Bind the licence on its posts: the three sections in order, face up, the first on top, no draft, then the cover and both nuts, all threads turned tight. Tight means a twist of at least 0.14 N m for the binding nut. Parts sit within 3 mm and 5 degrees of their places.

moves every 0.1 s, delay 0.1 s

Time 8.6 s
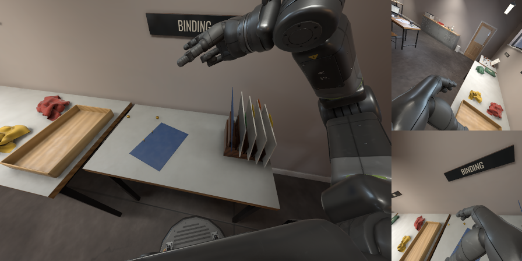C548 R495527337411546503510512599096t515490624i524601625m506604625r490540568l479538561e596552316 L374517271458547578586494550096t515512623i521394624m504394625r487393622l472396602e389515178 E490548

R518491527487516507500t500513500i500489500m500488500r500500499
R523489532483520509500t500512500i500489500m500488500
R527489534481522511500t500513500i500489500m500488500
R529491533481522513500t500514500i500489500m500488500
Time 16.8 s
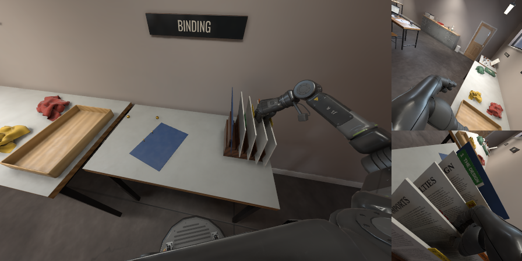C548 R583615373512595528402508516000t516539624i528552625m507552625r490540562l480538555e622571286 L374517271458547577586494550096t515512623i521394624m504394625r487393622l472396602e388515178 E490548

Ri492482490
Ri493482490
hold
hold
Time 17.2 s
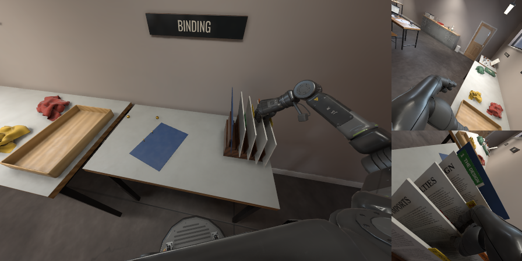C548 R583615373512595528402508516000t515539623i524553625m507553625r490540562l480538554e622571286 L374517271458547577586494550096t515512623i521394624m504394625r487393622l472396602e388515178 E490548

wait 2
R498489501
R497478501
R495466502
R494460501
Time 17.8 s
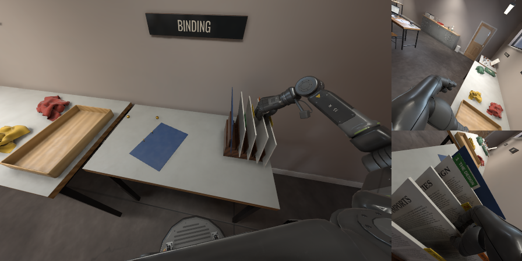C548 R582608373512595528402508515000t515539623i524553625m507553625r490540562l480538554e622570287 L374517271458547577586494550096t515512623i521394624m504394625r487393622l472396602e388515178 E490548

R493453502
R493449502
R492445502
R492441502
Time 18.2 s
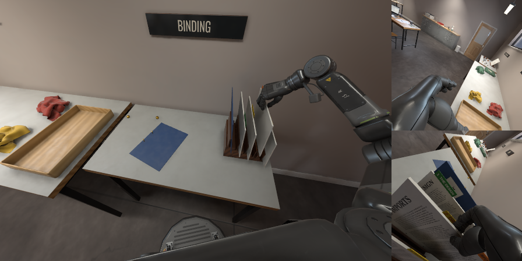C548 R580589374512595528402508516000t516539623i524553625m507553625r490540562l480538554e620566292 L374517271458547577586494550096t515512623i521394624m504394625r487393622l472396602e388515178 E490548

R491438502
R491437502
R491437502
R491438502
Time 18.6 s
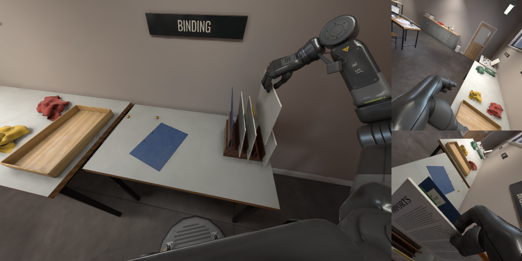C548 R577566374512595528402508516000t516539623i524553625m507553625r490540562l480538554e615558300 L374517271458547577586494550096t515512623i521394624m504394625r487393622l472396602e388515178 E490548

R491438502
R490439501
R485442498500496499500e479460516
R478449494501491499500e483458510
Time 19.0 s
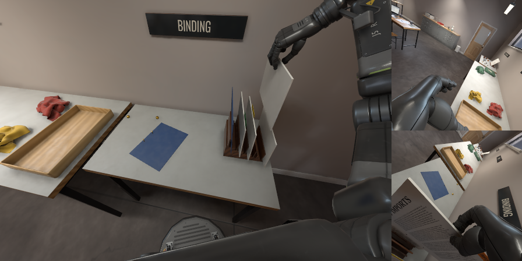C548 R573542374511595528401508514000t516539623i524553625m507553625r490540562l480538554e606545308 L374517271458547577586494550096t515512623i521394624m504394625r487393622l472396602e388515178 E490548

R464464488502485499500e487470505
R452480482502483499500e490483504
R445493478502482498500e490494506
R443498477503482498500e488499509
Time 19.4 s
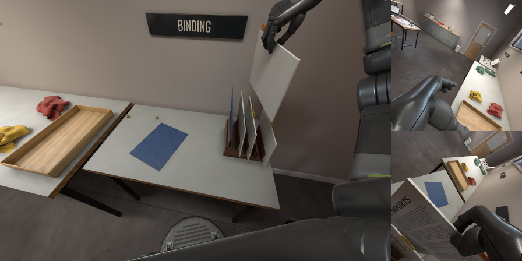C548 R556532368507594532401510493000t516539623i524553625m507553625r490540562l480538554e602537310 L374517271458547577586494550096t515512623i521394624m504394625r487393622l472396602e388515178 E490548

R443503478503482498500e485502511
R443506480503482499500
R443509480502481498500
R443511481502480498500
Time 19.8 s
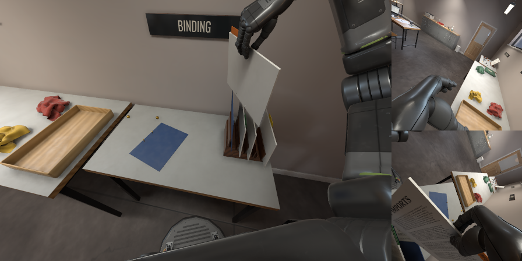C548 R534535360501593537406513469000t516539623i524553625m507553625r490540562l480538554e595538315 L374517271458547577586494550096t515512623i521394624m504394625r487393622l472396602e389515178 E490548

R444513482503480498500
R445515483503480498500
R445518484503479498500
R447521485504477497500
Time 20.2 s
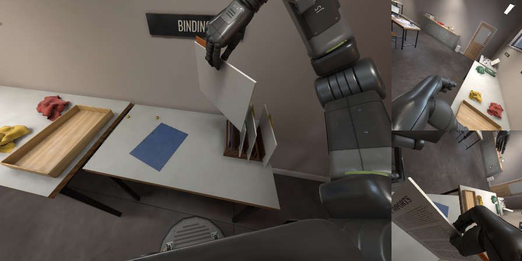C548 R512541353494591540418518445000t516539623i524553625m507553625r490540562l480538554e584539321 L374517271458547577586494550096t515512623i521394624m504394625r487393622l472396602e389515178 E490548

R448524487505476496500
R448527489505475496500
R450530492506474495500
R453533494507472495500
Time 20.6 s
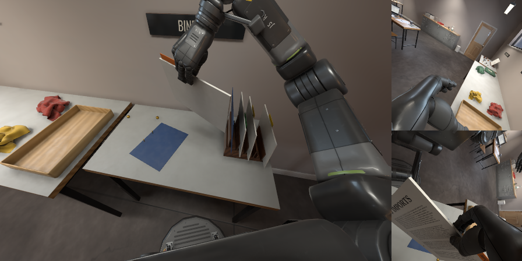C548 R491552349485589542442527423000t516539623i524553625m507553625r490540562l480538554e568542326 L374517271458548577586494550096t515512623i521394624m504394625r487393622l472396602e389515178 E490548

R456537496509470495500
R460539499510470495500
R465541502511470496500e470510501
R471543505513470496500e477506500
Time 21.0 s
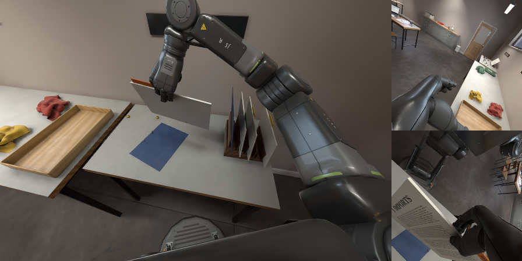C548 R474567348473585545479540411000t516539623i524553625m507553625r490540562l480538554e554546328 L374517271458548577586494550096t515512623i521394624m504394625r487393622l472396602e389515178 E490548

R476544508514470497500e481508500
R480544509514471498500
R484545512515471500500
R488546514516471501500
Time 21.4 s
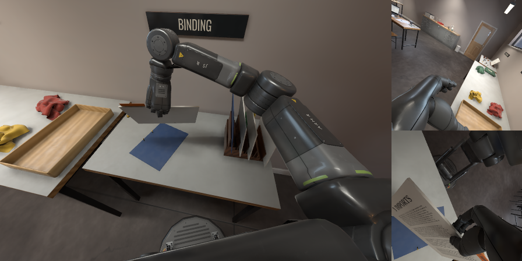C548 R463586353455576546519559421000t516539624i524553625m507552625r490540562l480538554e548551327 L375516271458548577586494550096t515512623i521394624m504394625r487393622l472396602e390514178 E490548

R492547516517471503500
R494548518517472504500
R497549520517472506500
R499550520516473508500
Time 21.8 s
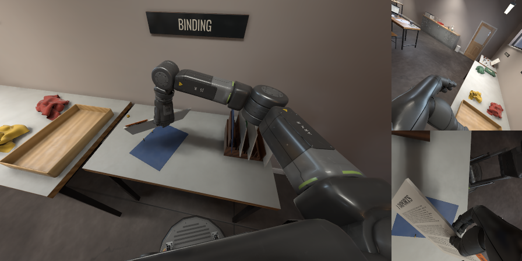C548 R460603359437565542539574444000t516539624i524553625m507552625r490540562l480538554e550561327 L375516271458548577586494550096t515512623i521394624m504394625r487393622l472396602e390514178 E490548

R500550520515474510500
R501548520514476510500
R500542518512479510500
R500537515510482509500
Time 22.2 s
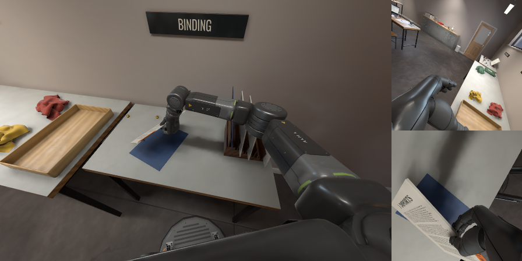C548 R458622366418549528543586473000t516539624i524553625m507552625r490540562l480538554e556573325 L374516271458548577586494550096t515512623i521394624m504394625r487393622l472396602e389515178 E490548

R498529510507486508500
R498522507504490506500
R498511504502495504500
hold
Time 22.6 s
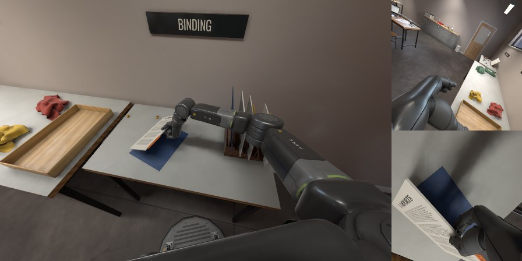C548 R457631368411541518539591484000t516539624i524553625m507552625r490540562l480538554e555580323 L374516271458548577586494550096t515512623i521394624m504394625r487393622l472396602e389515178 E490548

hold
hold
R502498500501500501500
hold
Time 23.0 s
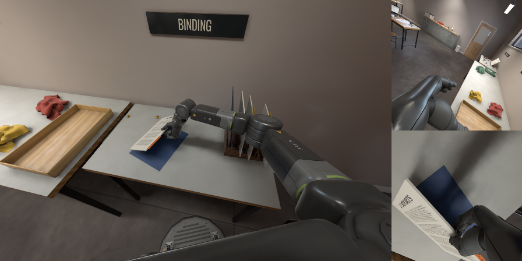C548 R457631368410541518538591485000t516539624i524553625m507552625r490540562l480538554e556580323 L374516271458548577586494550096t515512623i521394624m504394625r487393622l472396602e389515178 E490548

R501499500
R498502500500500501500
R494507501499499502500
R492510501498499502500
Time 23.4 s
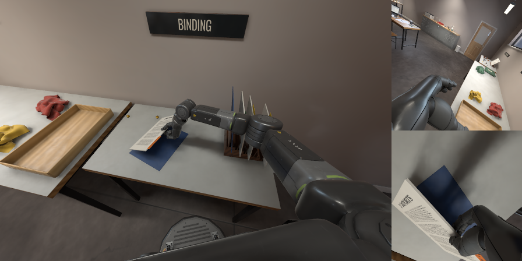C548 R456632368410540517538591485000t516539624i524553625m507552625r490540562l480538554e555581322 L374516271458548577586494550096t515512623i521394624m504394625r487393622l472396602e389515178 E490548

R493511501
R496508499
R500507498
R503505498
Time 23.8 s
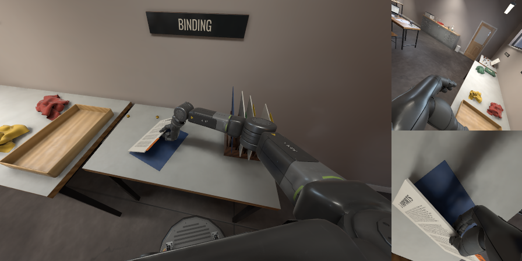C548 R454636368410540517537591484000t516539624i524553625m507552625r490540562l480538554e552583321 L374516271458548577586494550096t515512623i521394624m504394625r487393622l472396602e390515178 E490548

R504503500
R505501503
R505500505
R505500506
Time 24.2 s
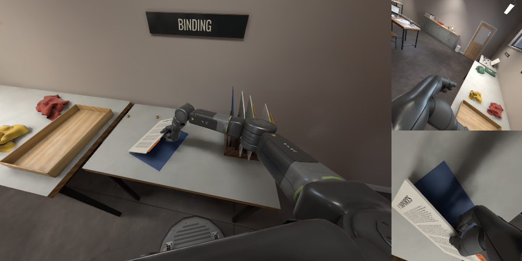C548 R455638369410539516537592484000t516539624i524553625m507552625r490540562l480538554e552584321 L374516271458548577586494550096t515512623i521394624m504394625r487393622l472396602e390514178 E490548

R503501505
R501501502
R499501498
R498500495
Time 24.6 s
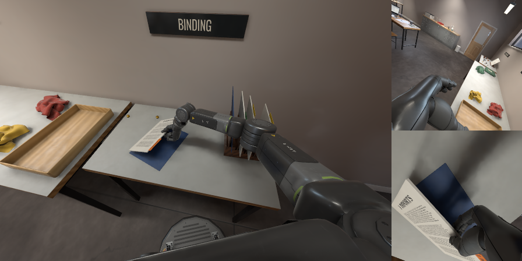C548 R455638370410539517537591484000t516539624i524553625m507552625r490540562l480538554e552584321 L374516271458548577586494550096t515512623i521394624m504394625r487393622l472396602e389514178 E490548

R498500494
R500501496
R503503500
R505505501
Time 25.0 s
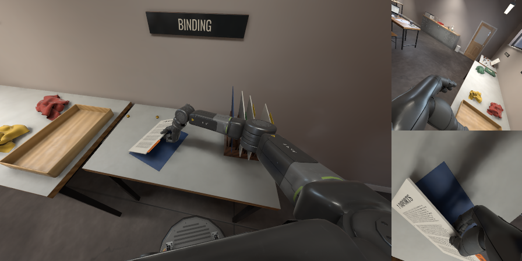C548 R455639368410539517537592484000t516539624i524553625m507552625r490540562l480538554e552584321 L374516271458548577586494550096t515512623i521394624m504394625r487393622l472396602e389515178 E490548

R506508500501500501500
R507511499
R507513498501500502500
R507512497
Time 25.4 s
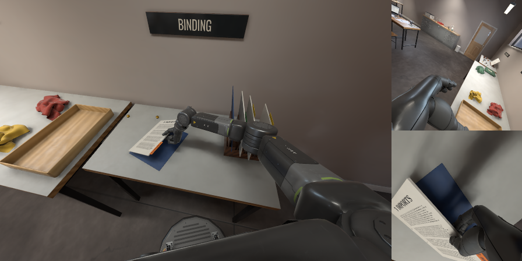C548 R457644368409538517535592485000t516539624i524553625m507552625r490540562l480538554e554587320 L374516271458547578586494550096t515512623i521394624m504394625r487393622l472396602e389515178 E490548

R506512497501500502500
R505509497
hold
hold
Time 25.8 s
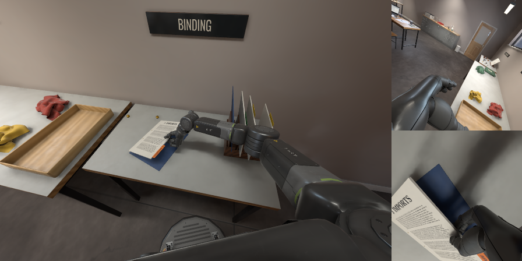C548 R459647367408536517534593486000t516539624i524553625m507552625r490540562l480538554e556589319 L374516271458548577586494550096t515512623i521394624m504394625r487393622l472396602e389515178 E490548

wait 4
R502500501
hold
hold
hold
